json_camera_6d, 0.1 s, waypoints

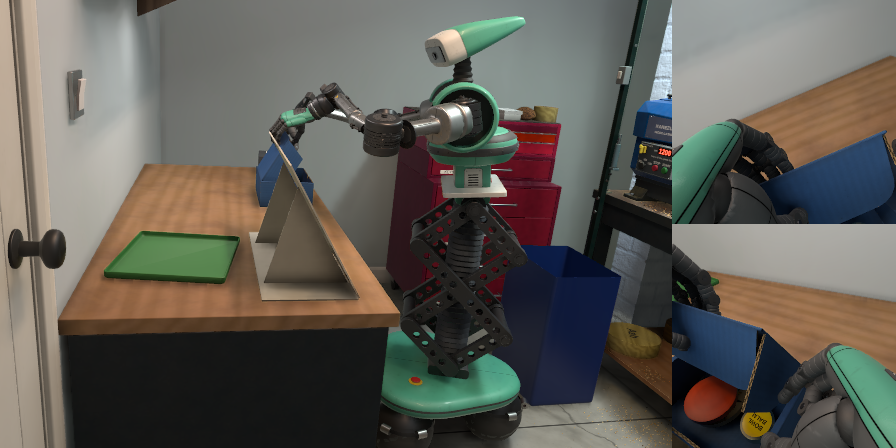R -164 -245 1946, 20 92 -35, -92 5 -40, 18, tips 15 24 124, 15 70 125, 6 44 74, -10 40 66, -22 39 59. L -161 -260 1810, -31 78 54, 94 20 26, 33, tips 17 -24 124, 21 -71 125, 4 -72 125, -12 -71 122, -28 -71 110. Base. Camera 1303, 8 -96 -28
{"right": {"position": [-0.164, -0.245, 1.946], "rotation": [0.351, -0.397, -0.848, -0.915, 0.045, -0.400], "gripper": 0.018, "thumb": [0.015, 0.024, 0.124], "index": [0.015, 0.070, 0.125], "middle": [0.006, 0.044, 0.074], "ring": [-0.010, 0.040, 0.066], "little": [-0.022, 0.039, 0.059]}, "left": {"position": [-0.161, -0.260, 1.810], "rotation": [-0.100, -0.592, 0.800, 0.944, 0.197, 0.264], "gripper": 0.033, "thumb": [0.017, -0.024, 0.124], "index": [0.021, -0.071, 0.125], "middle": [0.004, -0.072, 0.125], "ring": [-0.012, -0.071, 0.122], "little": [-0.028, -0.071, 0.110]}, "base": [0.000, 0.000, 0.000]}

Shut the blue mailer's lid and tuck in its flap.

{"right": {"position": [-0.172, -0.261, 1.997], "rotation": [0.350, -0.398, -0.848, -0.916, 0.046, -0.400], "gripper": 0.017, "thumb": [0.015, 0.024, 0.124], "index": [0.016, 0.069, 0.126], "middle": [0.006, 0.044, 0.074], "ring": [-0.010, 0.040, 0.066], "little": [-0.021, 0.039, 0.059]}, "left": {"position": [-0.147, -0.241, 1.819], "rotation": [-0.046, -0.578, 0.815, 0.884, 0.356, 0.302], "gripper": 0.017, "thumb": [0.016, -0.029, 0.124], "index": [0.021, -0.069, 0.125], "middle": [0.004, -0.070, 0.125], "ring": [-0.012, -0.070, 0.122], "little": [-0.028, -0.068, 0.110]}, "base": [0.000, 0.000, -0.001]}
